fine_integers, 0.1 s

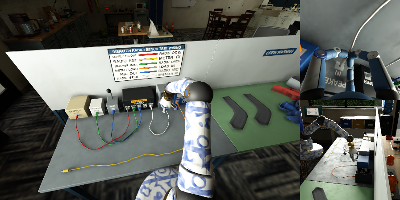R 648 -91 29, 19 1 -98, -1 100 1, 2, tips 0 -14 134, 2 2 134, -9 6 132. Base. Head -10 42. Camera 22 137 721, 73 -13 -67, -17 -99 0
64796,-9137,2884,-117,29458,142,219,0,-1383,13359,233,218,13371,-864,555,13241,0,0,0,-1730,7344

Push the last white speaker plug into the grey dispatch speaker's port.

65216,-9105,2758,-117,29451,135,0,0,-806,13002,-414,-254,12812,-379,248,12896,-2,5,1,-1728,7344
